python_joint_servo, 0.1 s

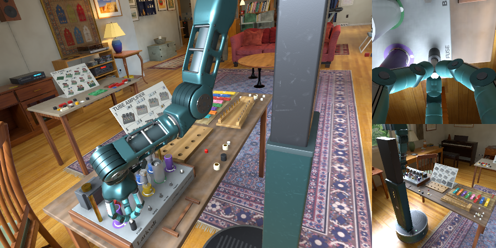R joints -72 20 66 -38 -99 -73, 261 345 121, 0 0 -100, -80 60 0, 5, tips 0 -10 152, 10 6 152, -10 6 152. Torso joints 842. Base. Camera -170 627 627, 50 -74 -45, -86 -50 -12
arm.servo_j([-1.260, 0.345, 1.148, -0.662, -1.720, -1.268])
arm.gripper.move(0.005)
arm.move_thumb(0.000, -0.010, 0.152)
arm.move_index(0.010, 0.006, 0.152)
arm.move_middle(-0.010, 0.006, 0.152)
torso.move(0.842)
base.move(0.000, 0.000, 0.000)

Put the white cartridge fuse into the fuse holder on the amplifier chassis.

arm.servo_j([-1.260, 0.351, 1.115, -0.659, -1.699, -1.251])
arm.gripper.move(0.000)
arm.move_thumb(0.000, -0.003, 0.148)
arm.move_index(-0.002, 0.001, 0.146)
arm.move_middle(0.001, 0.001, 0.147)
